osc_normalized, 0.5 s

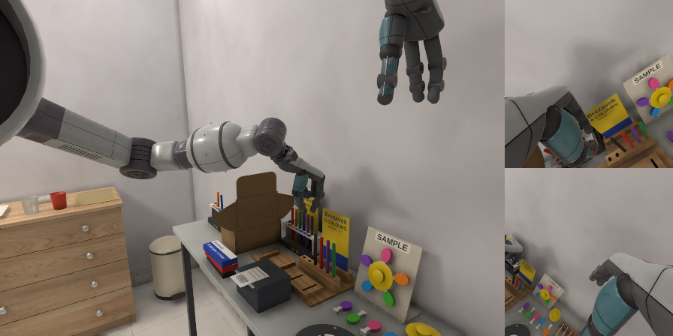R 601 -415 546, 0 0 -100, 100 0 0, 119, tips 21 -14 152, 30 130 154, 6 130 155. L 756 -85 225, 0 0 -100, -98 19 0, 4, tips 22 -40 152, 24 -74 153, 9 -54 90. Base. Camera 77 -639 542, 63 75 -21, 76 -65 -4

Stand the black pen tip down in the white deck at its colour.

[0.000, 0.000, 0.000, 0.000, 0.000, 0.000, -1.00, 0.000, 0.000, 0.000, 0.000, 0.000, 0.000, 0.000, 0.000, 0.000, 0.035, -0.134, -0.406, 0.000, 0.000, 0.000, 0.81, -0.004, 0.050, 0.017, -0.004, -0.055, 0.017, 0.000, -0.007, 0.029, 0.000, 0.000, 0.000]
